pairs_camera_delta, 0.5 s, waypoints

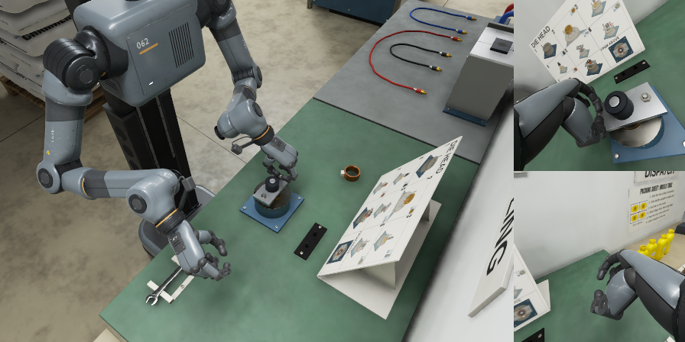R -66 199 801, 73 39 56, 11 74 -66, 9, tips 17 28 108, 26 64 109, 6 44 75, -13 40 66. L 73 18 1076, 4 65 76, -93 -26 27, 1, tips 18 -34 107, 25 -57 109, 6 -45 63, -13 -42 57. Base. Camera 918, -3 -65 -76

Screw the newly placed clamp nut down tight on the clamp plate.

R: position x=+1 y=+1 z=+0 rotation rx=+0.0 ry=+0.0 rz=+0.1 grip=-1 thumb thumb_x=+0 thumb_y=+0 thumb_z=+0 index index_x=+0 index_y=+0 index_z=+0 middle middle_x=+0 middle_y=+1 middle_z=+0 ring ring_x=+0 ring_y=+0 ring_z=+0 | L: position x=+2 y=+3 z=+1 rotation rx=+0.5 ry=+8.3 rz=+9.4 grip=-1 thumb thumb_x=+2 thumb_y=-17 thumb_z=-9 index index_x=-2 index_y=+17 index_z=-12 middle middle_x=+0 middle_y=+0 middle_z=+0 ring ring_x=+0 ring_y=+0 ring_z=+0 | base forward=+0 left=+0 turn_left=+0.0
